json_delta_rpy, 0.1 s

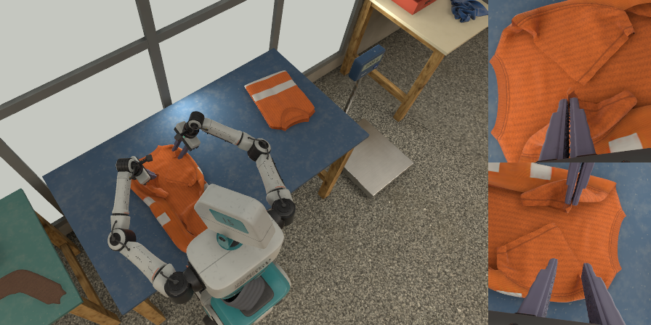R 615 -86 145, 18 37 -91, 98 2 21, 37. L 615 62 78, 10 -36 -93, -99 -2 -10, 3. Base. Camera -280 251 1684, 38 -32 -87, -60 -80 3

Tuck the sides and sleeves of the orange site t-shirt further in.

{"left": {"position": {"x": -0.3, "y": 3.8, "z": 5.2}, "rotation": {"roll": -0.9, "pitch": -0.2, "yaw": -0.2}, "grip": 0.00}}
